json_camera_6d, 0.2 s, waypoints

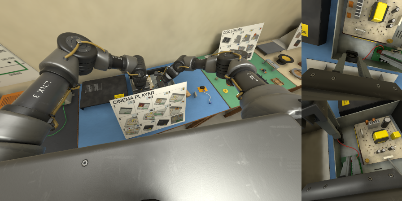R 24 -82 785, -60 52 61, -27 -84 46, 6. L -66 -40 743, -1 44 90, 96 -24 13, 34. Base. Camera 701, 0 -48 -88
{"right": {"position": [0.024, -0.082, 0.785], "rotation": [-0.756, -0.112, -0.645, -0.270, -0.844, 0.463], "gripper": 0.006}, "left": {"position": [-0.066, -0.040, 0.743], "rotation": [-0.270, -0.868, 0.417, 0.963, -0.238, 0.129], "gripper": 0.034}, "base": [0.000, 0.000, 0.000]}

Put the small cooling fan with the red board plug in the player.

{"right": {"position": [0.024, -0.082, 0.786], "rotation": [-0.756, -0.112, -0.645, -0.270, -0.844, 0.463], "gripper": 0.000}, "left": {"position": [-0.066, -0.040, 0.744], "rotation": [-0.270, -0.868, 0.417, 0.963, -0.238, 0.128], "gripper": 0.001}, "base": [0.000, 0.000, 0.000]}
